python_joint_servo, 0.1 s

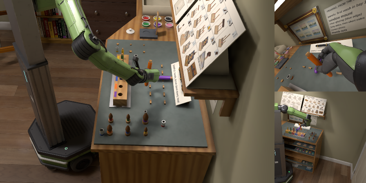R joints -41 70 82 27 131, 370 -454 949, 33 74 -58, 87 -48 -13, 16, tips 15 30 124, 24 61 125, 6 61 125, -10 43 56. Torso joints 826. Base. Camera -360 -1404 1972, 41 59 -70, 84 -54 4
arm.servo_j([-0.719, 1.229, 1.428, 0.471, 2.278])
arm.gripper.move(0.016)
arm.move_thumb(0.015, 0.030, 0.124)
arm.move_index(0.024, 0.061, 0.125)
arm.move_middle(0.006, 0.061, 0.125)
arm.move_ring(-0.010, 0.043, 0.056)
torso.move(0.826)
base.move(0.000, 0.000, 0.000)

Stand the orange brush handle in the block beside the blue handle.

arm.servo_j([-0.729, 1.220, 1.319, 0.756, 2.252])
arm.gripper.move(0.001)
arm.move_thumb(0.017, 0.047, 0.119)
arm.move_index(0.023, 0.054, 0.122)
arm.move_middle(0.005, 0.052, 0.122)
